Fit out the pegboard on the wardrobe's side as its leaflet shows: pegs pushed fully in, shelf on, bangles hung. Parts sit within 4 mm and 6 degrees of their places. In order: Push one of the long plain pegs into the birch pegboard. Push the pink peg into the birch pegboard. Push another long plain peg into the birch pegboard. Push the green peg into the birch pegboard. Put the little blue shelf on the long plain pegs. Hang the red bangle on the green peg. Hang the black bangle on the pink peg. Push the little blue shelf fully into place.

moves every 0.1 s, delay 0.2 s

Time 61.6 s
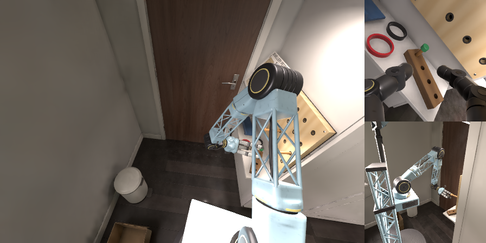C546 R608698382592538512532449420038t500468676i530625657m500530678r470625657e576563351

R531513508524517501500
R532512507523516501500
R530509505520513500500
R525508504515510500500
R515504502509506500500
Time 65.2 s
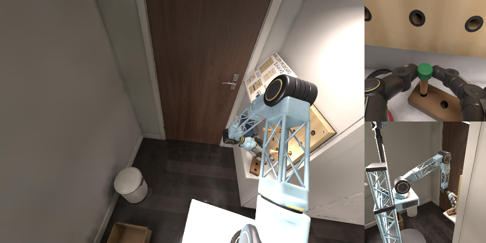C546 R638699386593537497497500400016t500478675i530607671m500518677r470608670e593566349

R451463502497498499500r500493504
R456460500496497498500
R459456499494495498500i500495502
R466451496491492497500
R476447493489490496500i500495502r500498501
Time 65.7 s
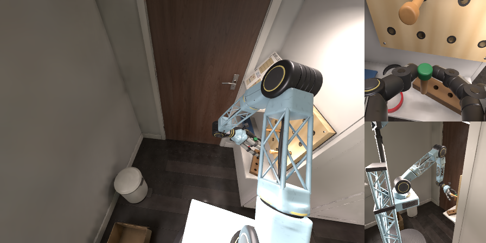C546 R616681386593535500501495400016t500478675i530601674m500518677r470599675e579551342

R491445491486488495500e491461464
R503446489484486495500e497459458
R515450487482484494500e500460454
R520454487481482493500
R521462488480481493500
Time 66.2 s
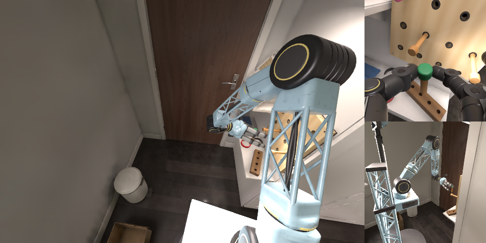C546 R610653382594530513522471407016t500478675i530595676m500518677r470598676e574530322

R519468489479480493500
R516473490478479493500
R513477491478479493500
R511480492479480493500
R511483493479480494500
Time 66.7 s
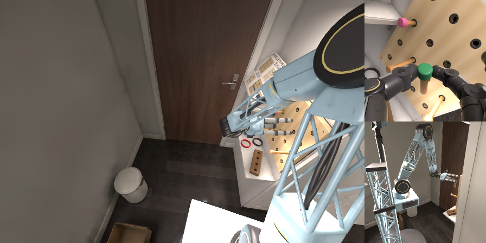C546 R619635377589527536545435438016t500478675i530595676m500518677r470597676e573514296

R510485493479479494500
R509486493479479494500
R508488494478479494500
R507489495478479494500
R506489495479479494500
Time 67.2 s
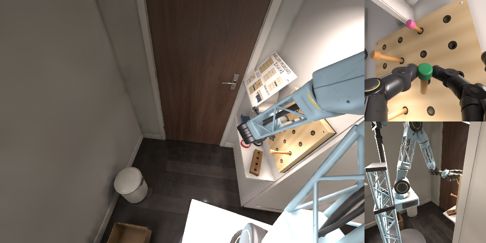C546 R625627374574536557548413493016t500478675i530595676m500518677r470597676e568505271

R506490496479480494500
R507491497478480494500
R506492497479480494500
R505493497482482495500
R504494498484485496500
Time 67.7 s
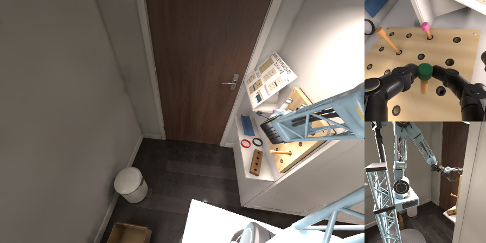C546 R628622372557552564530415543016t500478675i530595676m500518677r470597676e561502253

R503496499486487497500
R502496499489489497500
R502497499491492497500
R502498500492493498500
R501499500495495499500
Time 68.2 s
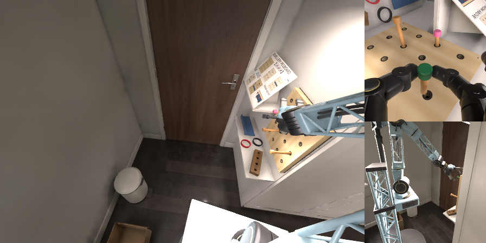C546 R629620371547562562512425565016t500478675i530595676m500518677r470597676e558502248

R500499500
R500499500499499500500
hold
hold
hold
